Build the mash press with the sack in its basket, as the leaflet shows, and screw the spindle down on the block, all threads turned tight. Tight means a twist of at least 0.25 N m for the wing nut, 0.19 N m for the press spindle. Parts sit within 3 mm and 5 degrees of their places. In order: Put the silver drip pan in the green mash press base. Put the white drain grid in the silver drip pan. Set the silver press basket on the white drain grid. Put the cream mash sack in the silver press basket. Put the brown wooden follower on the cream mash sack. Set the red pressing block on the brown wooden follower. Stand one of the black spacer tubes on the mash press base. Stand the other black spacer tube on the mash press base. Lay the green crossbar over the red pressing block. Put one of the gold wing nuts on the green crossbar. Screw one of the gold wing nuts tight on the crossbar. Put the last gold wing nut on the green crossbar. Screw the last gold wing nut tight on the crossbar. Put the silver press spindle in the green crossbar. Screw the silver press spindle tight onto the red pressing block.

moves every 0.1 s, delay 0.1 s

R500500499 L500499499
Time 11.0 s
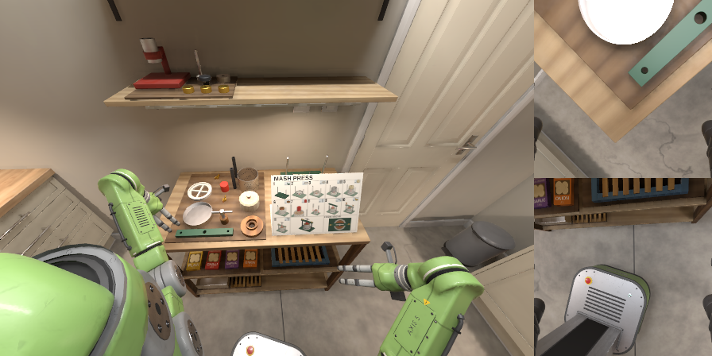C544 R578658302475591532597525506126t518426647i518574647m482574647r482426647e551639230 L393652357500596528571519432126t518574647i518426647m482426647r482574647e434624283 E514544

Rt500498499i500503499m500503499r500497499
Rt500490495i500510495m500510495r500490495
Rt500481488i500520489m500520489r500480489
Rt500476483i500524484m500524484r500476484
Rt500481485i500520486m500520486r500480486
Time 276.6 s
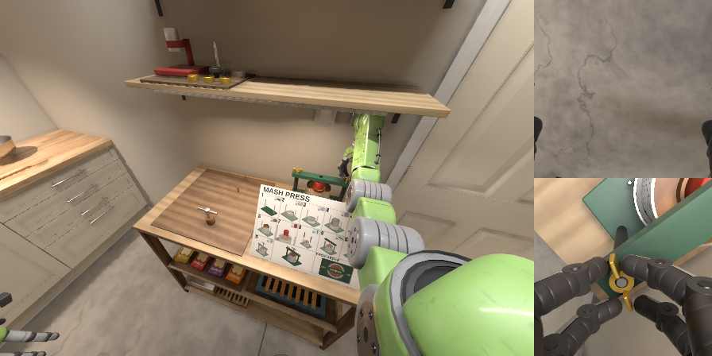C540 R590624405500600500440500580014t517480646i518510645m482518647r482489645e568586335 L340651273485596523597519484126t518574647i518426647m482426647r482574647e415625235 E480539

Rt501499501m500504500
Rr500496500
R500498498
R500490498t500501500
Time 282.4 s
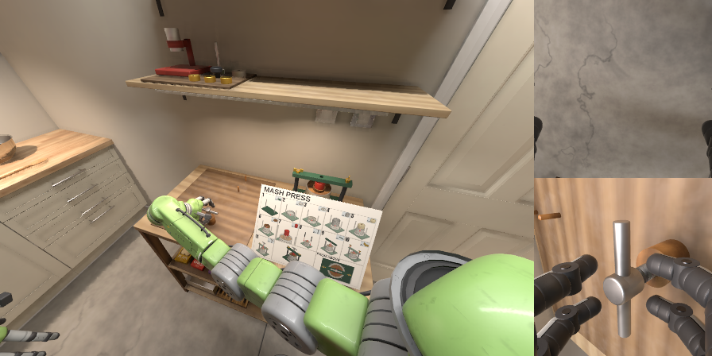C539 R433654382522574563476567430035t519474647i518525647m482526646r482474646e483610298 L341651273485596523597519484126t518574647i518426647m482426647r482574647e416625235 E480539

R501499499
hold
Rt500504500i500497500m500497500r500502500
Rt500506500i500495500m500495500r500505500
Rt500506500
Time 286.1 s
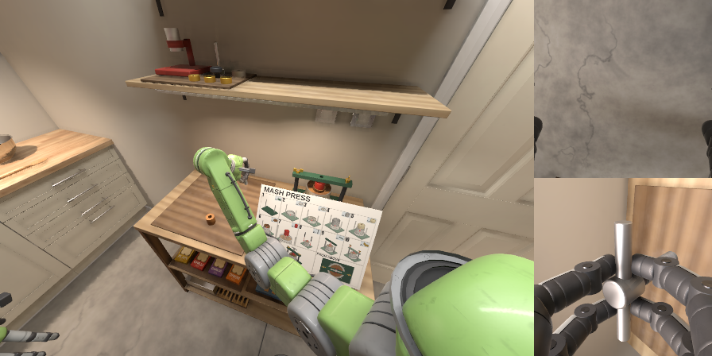C539 R478608399522564574487577437006t519490646i518512647m482511646r482489646e501616306 L340651273485596523597519484126t518574647i518426647m482426647r482574647e415625235 E480539

R559480512506498496500
R560482510504498497500
R561485509i500479489m500482491r500518492
R562487508500499500500
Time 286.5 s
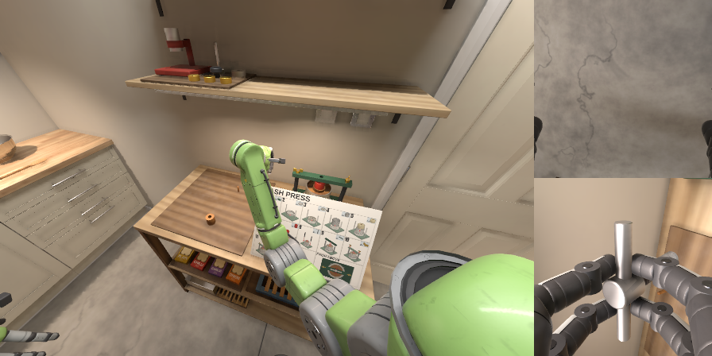C539 R503600405522557579493582443006t519490646i518512647m482511646r482489646e513620308 L340651273485596523597519484126t518574647i518426647m482426647r482574647e415625235 E480539

R563490506498498501500
R563492505496498501500
R563494505495498502500
R562496505494498503500
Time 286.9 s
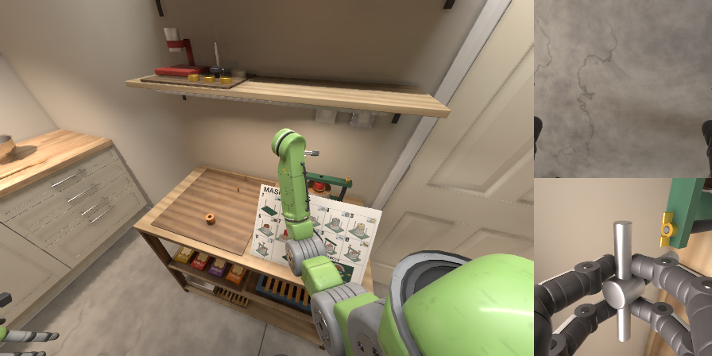C539 R530596408519561577494579439005t519490646i518511646m482511646r482489646e527620313 L340651273485596523597519484126t518574647i518426647m482426647r482574647e415625235 E480539

R560500504493498504500e539490515
R556503504492497505500e537489513
R544509504492497504500e531490509
R530511502493497504500e522492506
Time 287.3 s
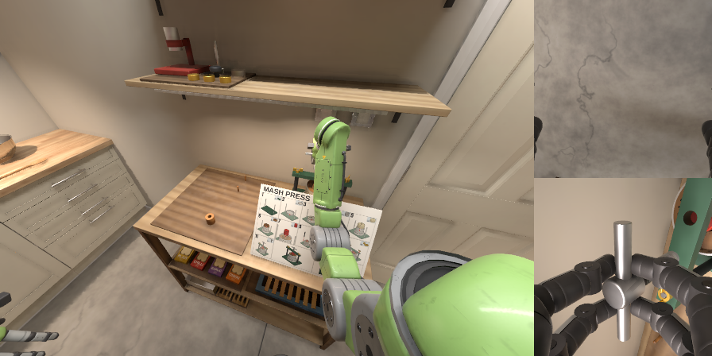C540 R555597411512570570492571430005t519490646i518511646m482511646r482489646e544615319 L340651273485596523597519484126t518574647i518426647m482426647r482574647e415625235 E480539

R514508500e512496503
R504501499499500501500e503498502
Re500499501
hold
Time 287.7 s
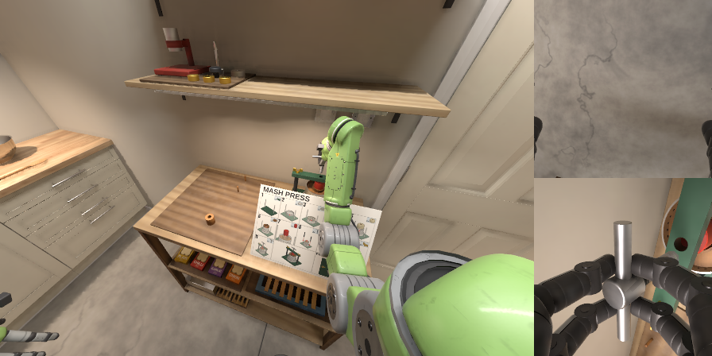C540 R560601411508574566491567426005t519490646i518511646m482511646r482489646e550613320 L340651273485596523597519484126t518574647i518426647m482426647r482574647e415625235 E480539

hold
hold
R500499498
hold
R499498498
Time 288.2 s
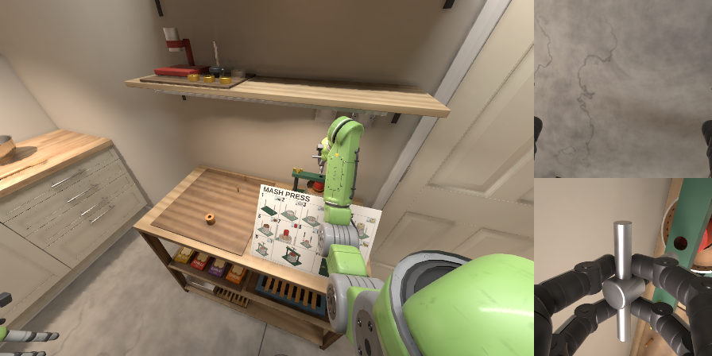C539 R560601411508574566491567426005t519490646i518511646m482511646r482489646e550614320 L340651273485596523597519484126t518574647i518426647m482426647r482574647e415625235 E480539

hold
hold
hold
R506505501499499500500
R511511503498499500500
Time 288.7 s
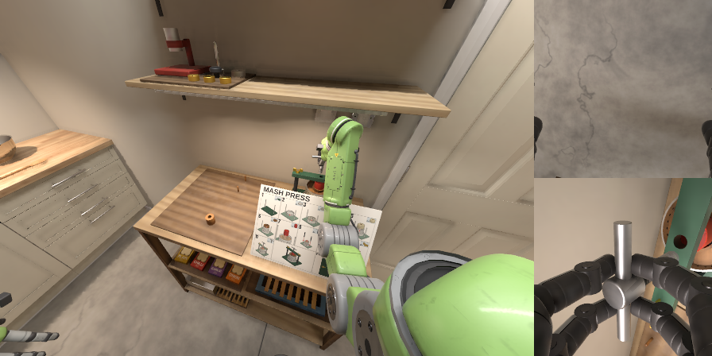C539 R560601411508574567491567426005t519490646i518511646m482511646r482489646e550614320 L340651273485596523597519484126t518574647i518426647m482426647r482574647e415625235 E480539

R508511502498500500500
R503507499
R500505498
R500503498
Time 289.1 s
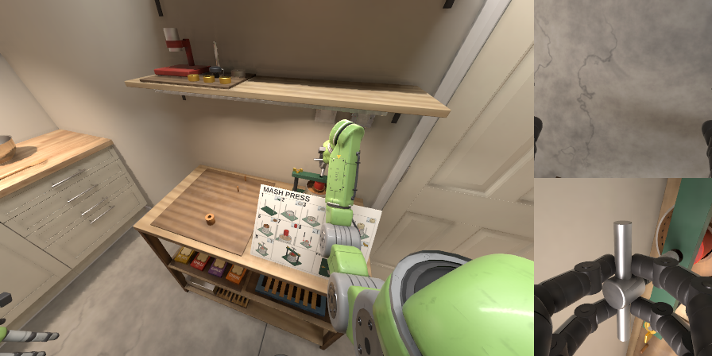C540 R563606412508576564491565424005t519490646i518511646m482511646r482489646e551615320 L340651273485596523597519484126t518574647i518426647m482426647r482574647e415625235 E480539

R500502498
R500501499
R501500499
R501499498
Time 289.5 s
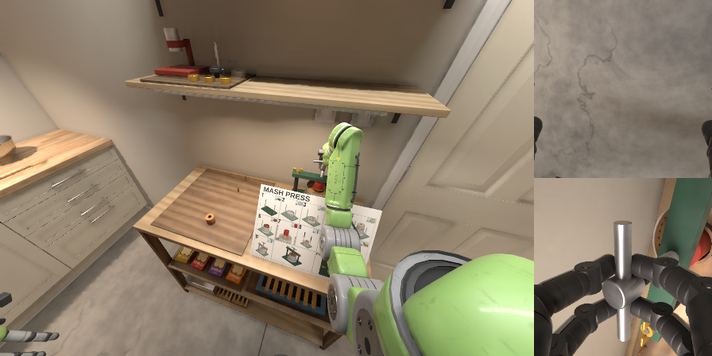C539 R563608412508576565491565425006t519490646i518511646m482511646r482489646e551616319 L340651273485596523597519484126t518574647i518426647m482426647r482574647e415625235 E480539

hold
hold
R500499498500509500500
R499499499500517500500
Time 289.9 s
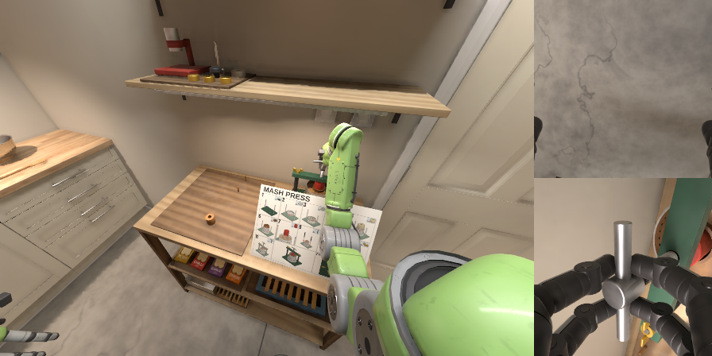C540 R563608412509576565490565425006t519490646i518511646m482511646r482489646e551616319 L340651273485596523597519484126t518574647i518426647m482426647r482574647e415625235 E480539

R499499499500520499500i500479489m500483493
R499499499500520499500
R499499499500520500500
R499499499500520500500
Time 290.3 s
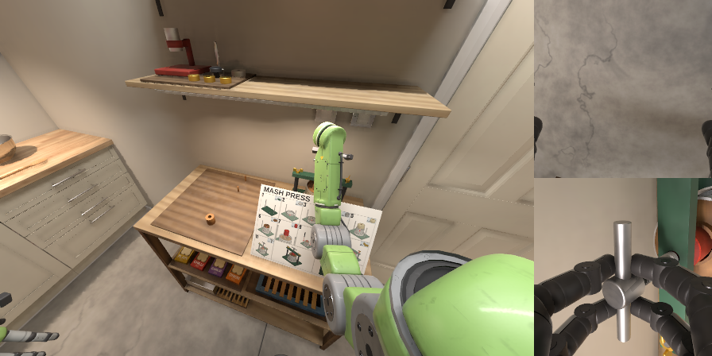C540 R563608412528576559468565431006t519490646i518511646m482511646r482489646e545615320 L340651273485596523597519484126t518574647i518426647m482426647r482574647e415625235 E480539

R500499499500520500500
R500499499500519500500
R500498499500511500500
R501497499
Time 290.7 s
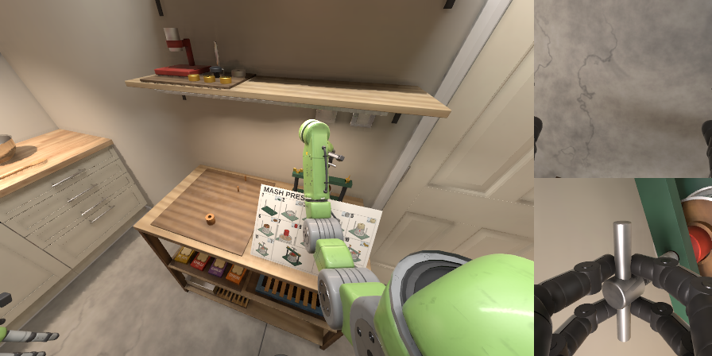C540 R563608412543576549450565443006t519490646i518511646m482511646r482489646e540612323 L340651273485596523597519484126t518574647i518426647m482426647r482574647e415625235 E480539

R501496498500501500500
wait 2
R501496498
hold
Ri500478489m500481492r500517492
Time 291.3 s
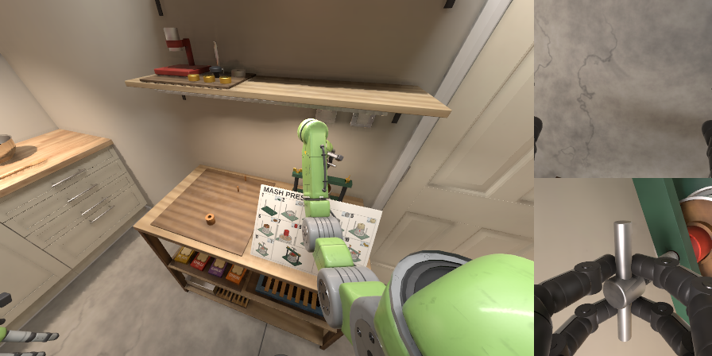C540 R563608412544576548449565443006t519490646i518512646m482512646r482490646e539611323 L340651273485596523597519484126t518574647i518426647m482426647r482574647e415625235 E480539

R501497498t500509496i500483492m500486494r500513494
Rt500503499i500494498m500495499r500504499
Rt500499500i500501500m500501500r500499500
Rt500499500i500501500r500499500
Rt500498499i500501499m500501499r500498499
Rt500497500i500500499m500501499r500497500
Rt500494500i500504499m500504499r500494500
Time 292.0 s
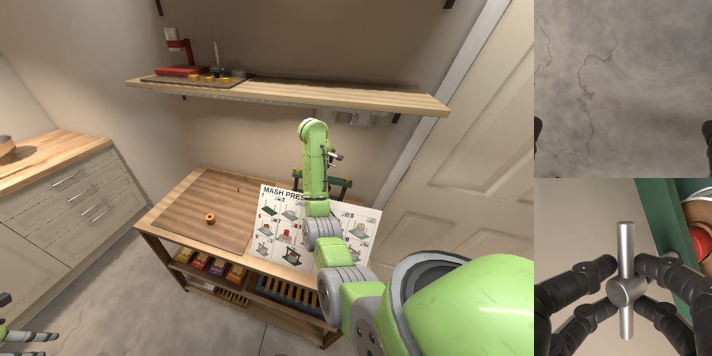C539 R563607412544576548450565444011t519489646i518516647m482515647r482488646e539611324 L340651273485596523597519484126t518574647i518426647m482426647r482574647e415625235 E480539

Rt500489500i500510499m500510499r500489500
Rt500485500i500516499m500516499r500484500
Rt500482500i500518500m500518500r500482500
Rt500482500i500518500m500518500r500481500
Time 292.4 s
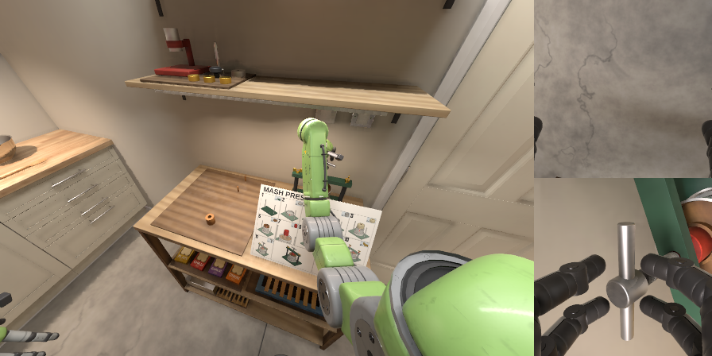C539 R563607412544576548450565444031t519477646i518524646m482524646r482478646e539610324 L340651273485596523597519484126t518574647i518426647m482426647r482574647e415625235 E480539

Rt500482500i500518500m500518500r500481500
Rt500482500i500518500m500518500r500481500
Rt500482500i500519500m500518500r500481500
Ri500512500r500486500
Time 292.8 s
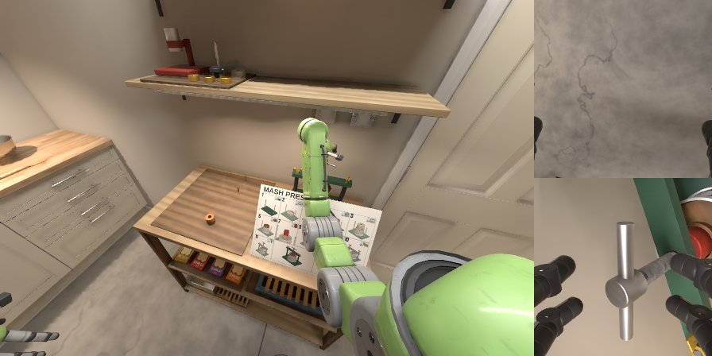C539 R563607412544576548450565444075t519455646i518546646m482545646r482456647e539610324 L340651273485596523597519484126t518574647i518426647m482426647r482574647e415625235 E480539

Rt500493500i500507500
Rm500503500
hold
hold
hold
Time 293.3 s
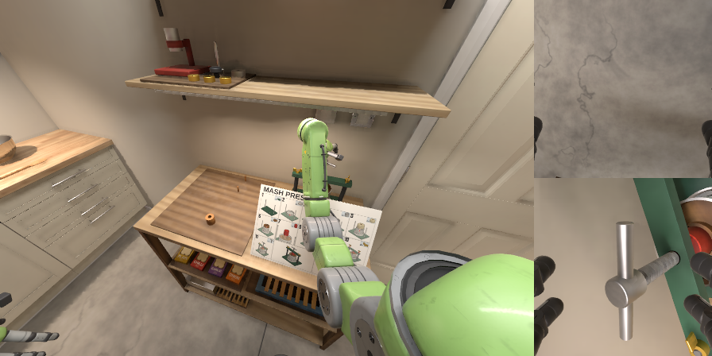C539 R563607412544576548450565444100t519442647i518558647m482558647r482442647e539610324 L340651273485596523597519484126t518574647i518426647m482426647r482574647e415625235 E480539

R500498499
R498494496
R496490493
R494489492
R494489492500499500500
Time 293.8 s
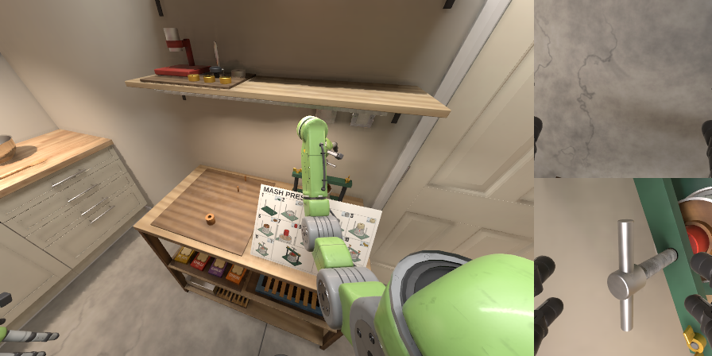C539 R561605411544576548450565444100t519442647i518558647m482558647r482442647e538610324 L340651273485596523597519484126t518574647i518426647m482426647r482574647e415625235 E480539

R496491494498497499500
R499494496497495497500
R500495497495490495500
R501496497493486493500
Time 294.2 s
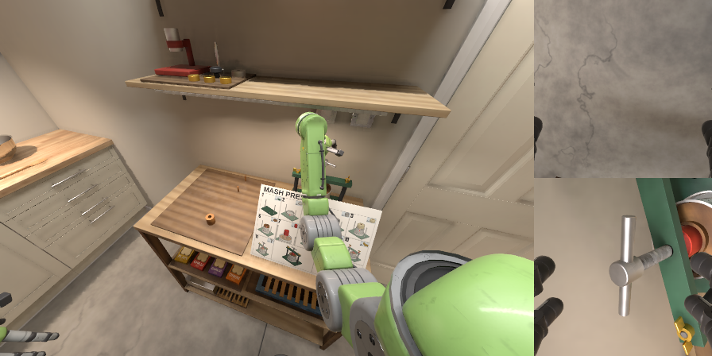C539 R560601409543576549456565438100t519442647i518558647m482558647r482442647e537608324 L340651273485596523597519484126t518574647i518426647m482426647r482574647e415625235 E480539

R503495496491483491500
R505495496490480490500
R506496497490477488500
R507496497490476487500
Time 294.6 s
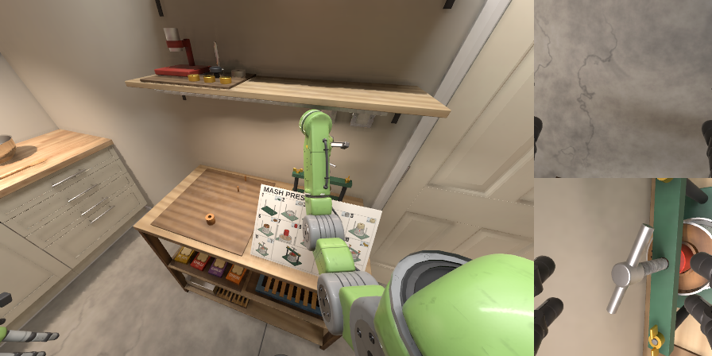C539 R561599408540577550485560421100t519442647i518558647m482558647r482442647e538607323 L340651273485596523597519484126t518574647i518426647m482426647r482574647e415625235 E480539

R507496497490476487500
R507496498491476487500
R507496498492477486500
R507497497491477486500
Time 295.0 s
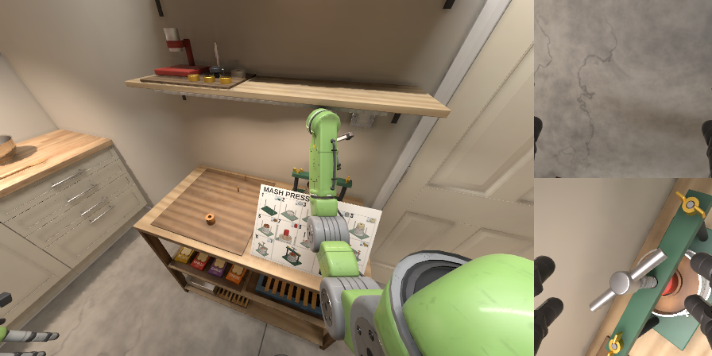C539 R563598407537576553527546415100t519442647i518558647m482558647r482442647e541606321 L340651273485596523597519484126t518574647i518426647m482426647r482574647e415625235 E480539

R507497497491476486500e506499499
R506497498491476487500e506500499
R506497499491477487500e506497501
R506497499491477488500
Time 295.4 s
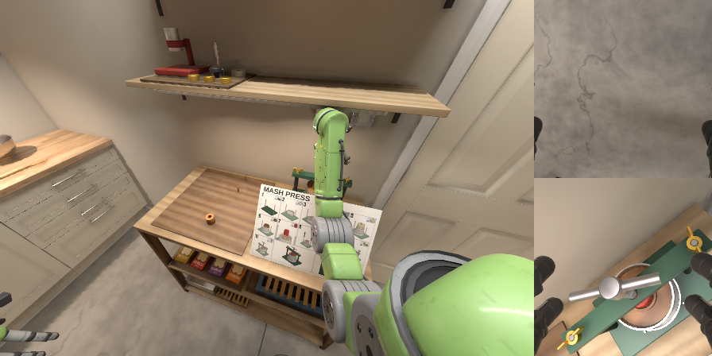C539 R566597407533576555564525427100t519442647i518558647m482558647r482442647e544606320 L340651273485596523597519484126t518574647i518426647m482426647r482574647e415625235 E480539

R505498499491479489500
R504499498492482491500
R504495499495486493500
R502498500500500500500
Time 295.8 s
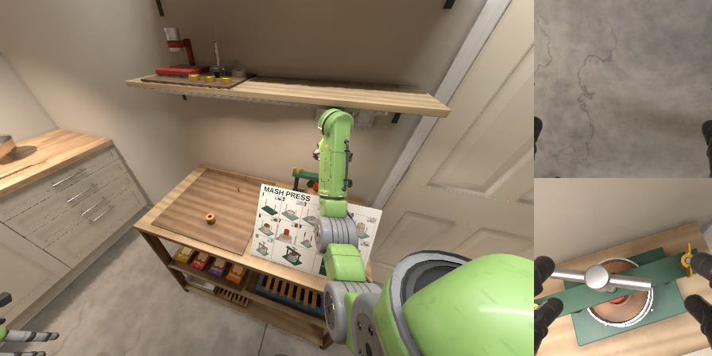C539 R567599407529580553583507445100t519442647i518558647m482558647r482442647e546605320 L340651274485596523597519484126t518574647i518426647m482426647r482574647e415625236 E480539

R501512502
hold
hold
R502501503
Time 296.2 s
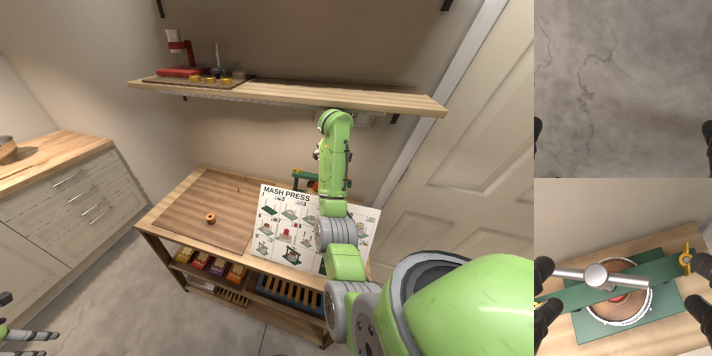C539 R566599407529580553583506445100t519442647i518558647m482558647r482442647e546605321 L340651274485596523597519484126t518574647i518426647m482426647r482574647e415625237 E480539

R502502501
R501504499
R499505496
R498503492
R500499491
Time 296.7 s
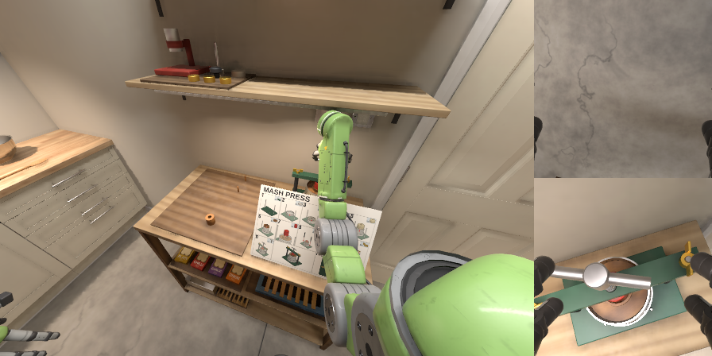C540 R566601405529580553583506445100t519442647i518558647m482558647r482442647e545606318 L340651273485596523597519484126t518574647i518426647m482426647r482574647e415625235 E480539

hold
hold
hold
R502496502502499496500
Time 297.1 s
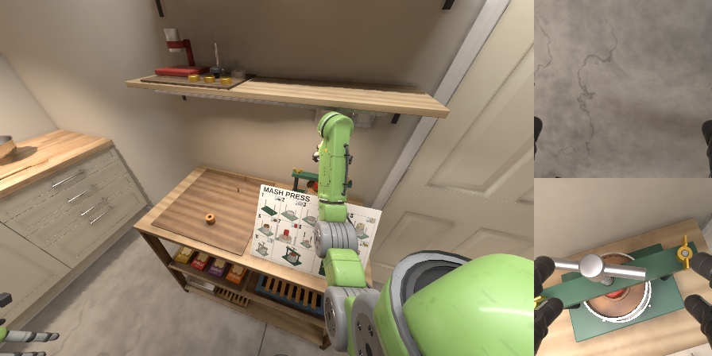C539 R566601404529579553583507445100t519442647i518558647m482558647r482442647e545607318 L340651273485596523597519484126t518574647i518426647m482426647r482574647e415625236 E480539

R503491502504499493500
R503490501504499492500
R503491501504499493500
hold
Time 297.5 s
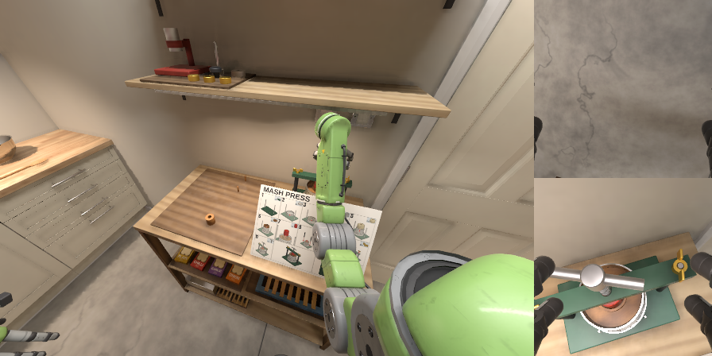C540 R567598405535575557584502446100t519442647i518558647m482558647r482442647e544608316 L340651273485596523597519484126t518574647i518426647m482426647r482574647e415625235 E480539

R501498499501499499500
hold
hold
hold
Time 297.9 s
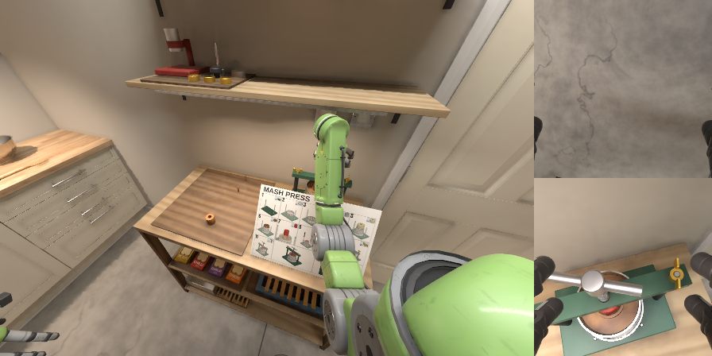C539 R567597405537572559585500447100t519442647i518558647m482558647r482442647e544609316 L340651273485596523597519484126t518574647i518426647m482426647r482574647e415625235 E480539

R501507500
R502514501
R502514501
R501509500
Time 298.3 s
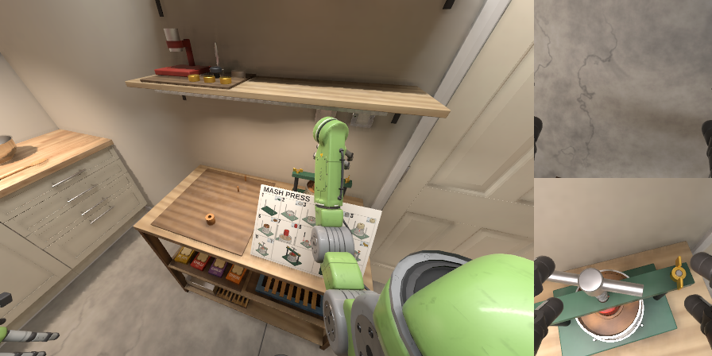C539 R567600406537572559585500447100t519442647i518558647m482558647r482442647e544611316 L340651273485596523597519484126t518574647i518426647m482426647r482574647e415625235 E480539

R500505502
R500502506
R501499511
R503499515
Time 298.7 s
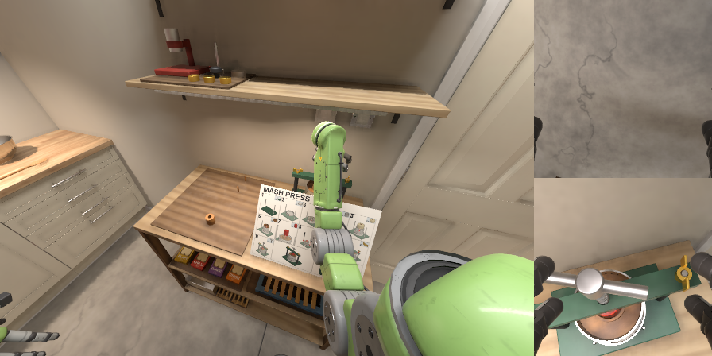C539 R567603407537572559585500447100t519442647i518558647m482558647r482442647e544612316 L340651273485596523597519484126t518574647i518426647m482426647r482574647e415625235 E480539

R508500519
R513500521
R520500517
R526500510
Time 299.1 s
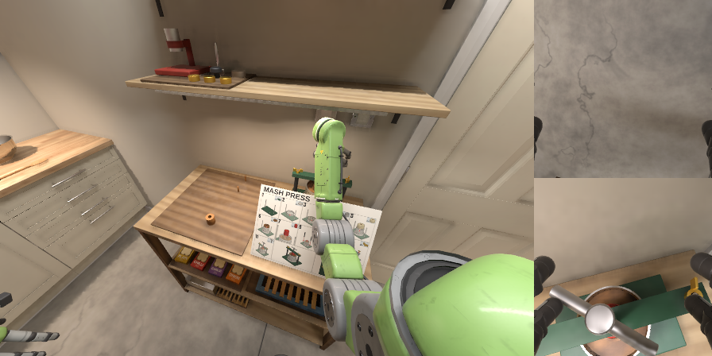C539 R570603416537572558585500447100t519442647i518558647m482558647r482442646e545608321 L340651273485596523597519484126t518574647i518426647m482426647r482574647e415625235 E480539

R529500501
R529500493
R526500485r500502501
R521500479r500503501
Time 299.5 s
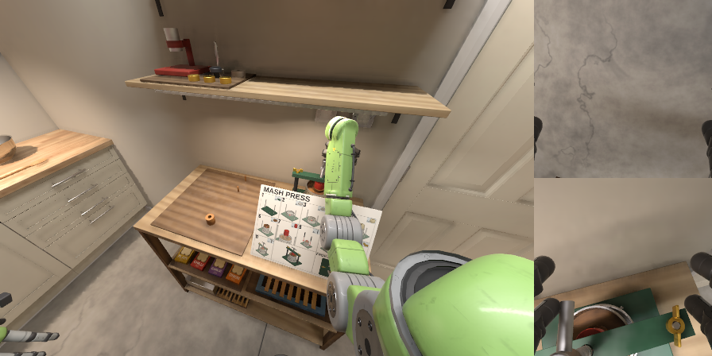C539 R582604417536572559585500447100t519442647i518558647m482558647r482440646e551607322 L340651273485596523597519484126t518574647i518426647m482426647r482574647e415625235 E480539

R513500474r500504501
R506501472
R497501472r500504500 L500500499
R490501473r500504500
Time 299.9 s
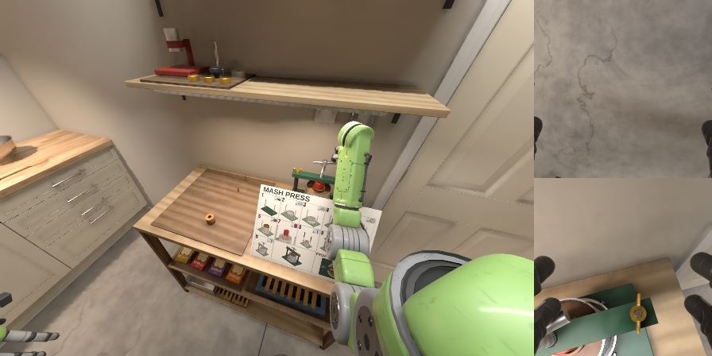C539 R588604407536572559585501447100t519442646i518558647m482558647r482440647e554612315 L340651273485596523597519484126t518574647i518426647m482426647r482574647e415625235 E480539

R482500478r500504500
R477501484
R474501493
R472501500
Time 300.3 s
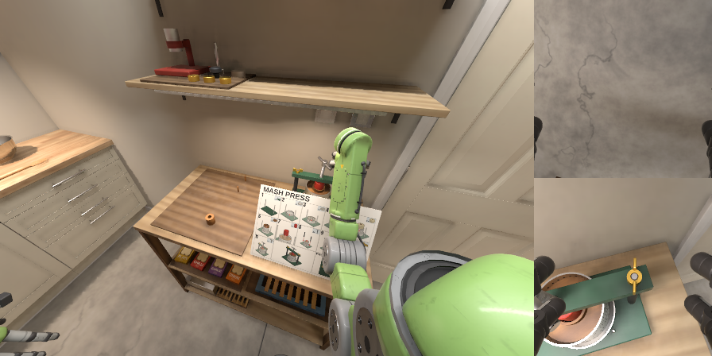C539 R581604398537572559585501447100t519442646i518558647m482558647r482444647e550616310 L340651273485596523597519484126t518574647i518426647m482426647r482574647e415625236 E480539

R473501508r500498500
R477501516r500496500
R484500522r500495500
R491500525r500494500
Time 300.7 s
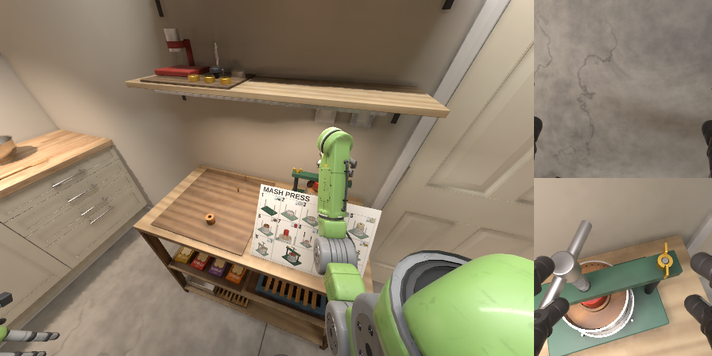C539 R569605401537572559585500447100t519442647i518558647m482558647r482447647e544615312 L340651274485596523597519484126t518574647i518426647m482426647r482574647e415625236 E480539

R499501526r500493500
R507501526r500494500
R516500523
R522499518r500498499
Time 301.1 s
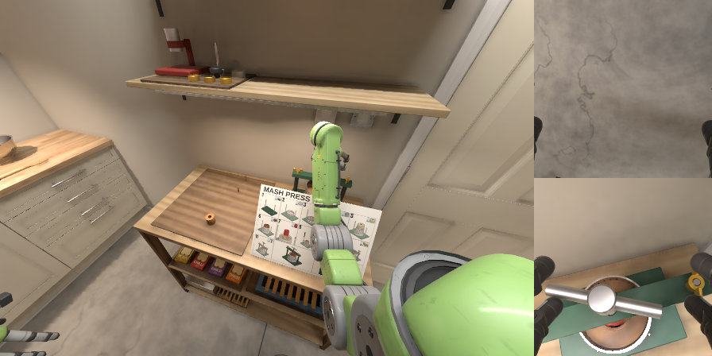C539 R568605413537573558585500447100t519442647i518558647m482558647r482441647e544611318 L340651273485596523597519484126t518574647i518426647m482426647r482574647e415625235 E480539

R527500510r500500499
R529500502
R529500494r500502500
R526500487r500503501
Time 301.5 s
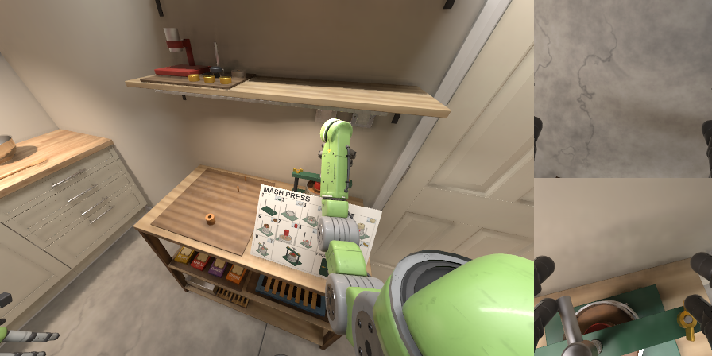C539 R578605418536572559585500447100t519442646i518558647m482558647r482438646e549608321 L340651273485596523597519484126t518574647i518426647m482426647r482574647e415625235 E480539

R521500480r500505501
R516501475
R507501473r500506501
R499500472r500506501
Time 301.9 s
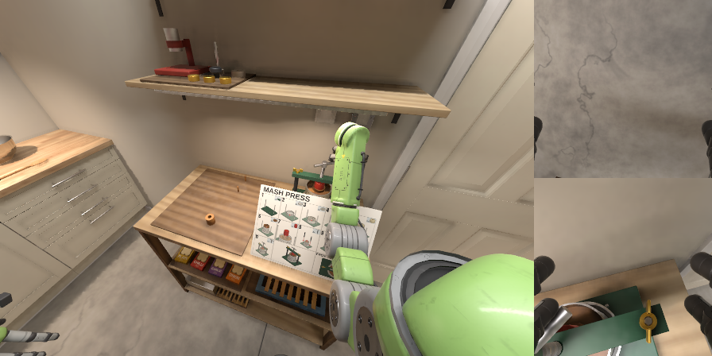C539 R587606411536572559585500447100t519442646i518558647m482558647r482439646e554612317 L340651273485596523597519484126t518574647i518426647m482426647r482574647e415625235 E480539

R491500473
R484501477r500504501
R478501483
R474501490
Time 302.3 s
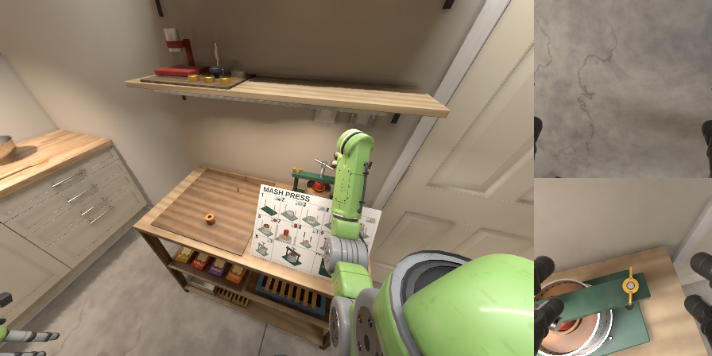C539 R584606400536572560585501447100t519442646i518558647m482558647r482443647e552617310 L340651273485596523597519484126t518574647i518426647m482426647r482574647e415625235 E480539

R472501499r500501500
R473501506r500499499
R481501512r500497499
R488500514r500495499
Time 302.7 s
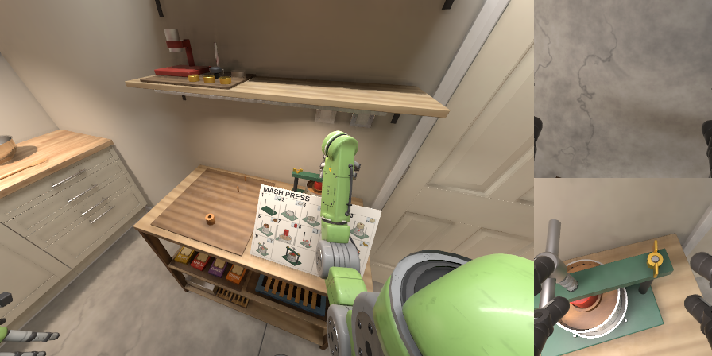C539 R572607399537572559585500447100t519442647i518558647m482558647r482447647e546617309 L340651274485596523597519484126t518574647i518426647m482426647r482574647e415625236 E480539

R493499511r500494499
R497499507r500493499
R499500503r500493499
hold
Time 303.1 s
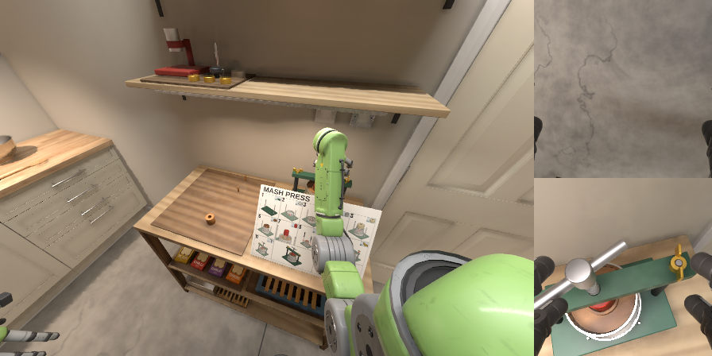C539 R568607404537572559585500447100t519442647i518558647m482558647r482445647e544615312 L340651273485596523597519484126t518574647i518426647m482426647r482574647e415625235 E480539

Rr500494500
hold
R500500501
R499500507
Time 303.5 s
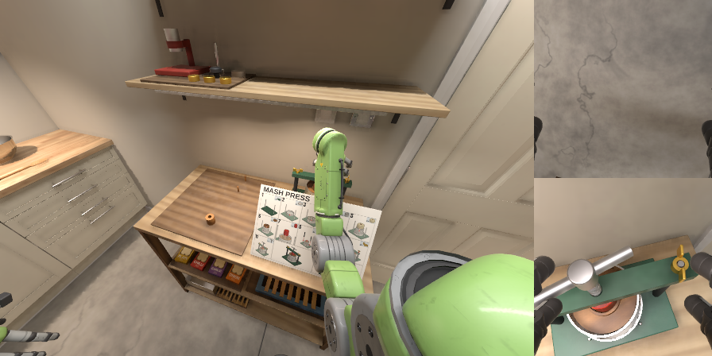C539 R568607404537572559585500447100t519442647i518558647m482558647r482441647e544615312 L340651273485596523597519484126t518574647i518426647m482426647r482574647e415625236 E480539

R498500514
R500500520r500499499
R504501523
R513501522
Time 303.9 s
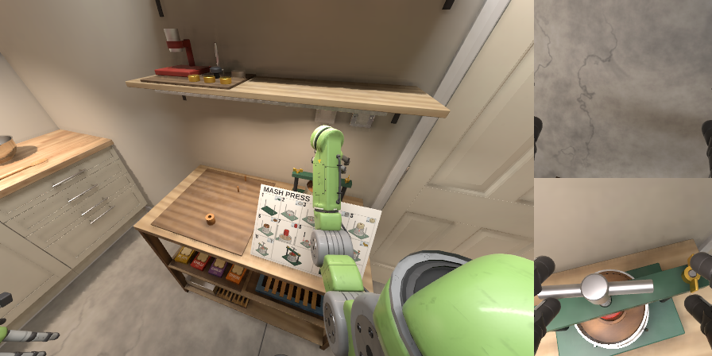C539 R567607410536572559585500447100t519442647i518558647m482558647r482440647e544613316 L340651274485596523597519484126t518574647i518426647m482426647r482574647e415625236 E480539

R520501518r500501500
R525500511
R528500504r500502501
R528500496
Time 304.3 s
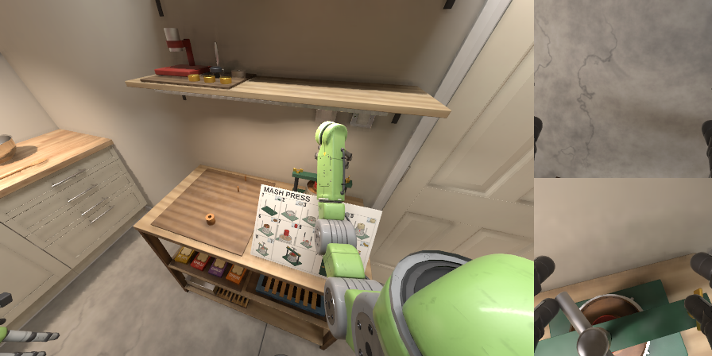C539 R574607418536573558585500447100t519442646i518558647m482558647r482439646e547609320 L340651273485596523597519484126t518574647i518426647m482426647r482574647e415625235 E480539

R526500489r500503501
R522500482r500504501
R517500477r500505501
R510501474r500505501
